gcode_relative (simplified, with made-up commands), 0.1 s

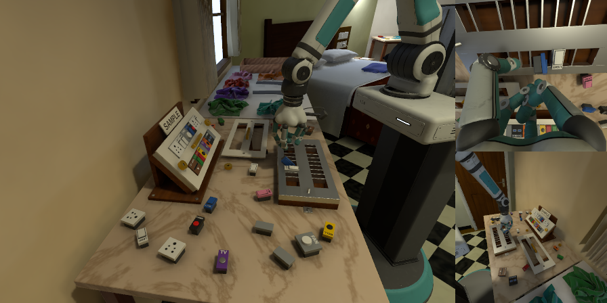R 470 6 888, 2 -4 -100, 97 24 1, 31, tips 0 -43 146, -20 7 91, 8 12 147, -9 11 147, 14 4 117. Base. Camera 779 683 1294, -13 -85 -51, -98 17 -5

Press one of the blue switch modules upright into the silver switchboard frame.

G91 G1 X1.3 Y4.4 Z0.3 A-0.5 B0.0 C8.7 S31.5
